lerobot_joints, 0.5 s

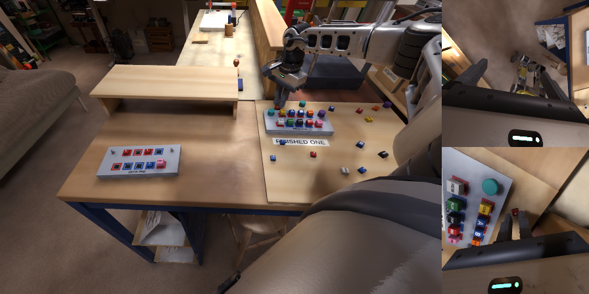R joints 91 69 -107 67 -83 76 -95, 450 -531 42, 0 0 -100, 100 2 0, 15. L joints 154 77 -116 118 -60 115 -118, 290 340 315, 0 0 -100, 29 -96 0, 110. Torso joints 419. Base. Head -34 49. Camera 104 -44 439, 55 -37 -75, -56 -83 0
{"right_j1.pos": 91.1, "right_j2.pos": 69.5, "right_j3.pos": -106.7, "right_j4.pos": 66.7, "right_j5.pos": -83.2, "right_j6.pos": 75.8, "right_j7.pos": -94.9, "right_grip.pos": 13, "left_j1.pos": 153.6, "left_j2.pos": 77.0, "left_j3.pos": -116.5, "left_j4.pos": 118.2, "left_j5.pos": -60.1, "left_j6.pos": 114.9, "left_j7.pos": -118.2, "left_grip.pos": 100, "t1.pos": 418.8, "forward.pos": 0.0, "left.pos": 0.0, "turn_left.pos": 0.0, "pan.pos": -34.4, "tilt.pos": 48.6}

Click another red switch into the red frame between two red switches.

{"right_j1.pos": 89.8, "right_j2.pos": 68.9, "right_j3.pos": -106.8, "right_j4.pos": 65.9, "right_j5.pos": -82.9, "right_j6.pos": 74.5, "right_j7.pos": -95.7, "right_grip.pos": 0, "left_j1.pos": 153.6, "left_j2.pos": 77.0, "left_j3.pos": -116.5, "left_j4.pos": 118.2, "left_j5.pos": -60.1, "left_j6.pos": 114.9, "left_j7.pos": -118.2, "left_grip.pos": 100, "t1.pos": 418.8, "forward.pos": 0.0, "left.pos": 0.0, "turn_left.pos": 0.0, "pan.pos": -34.3, "tilt.pos": 48.6}
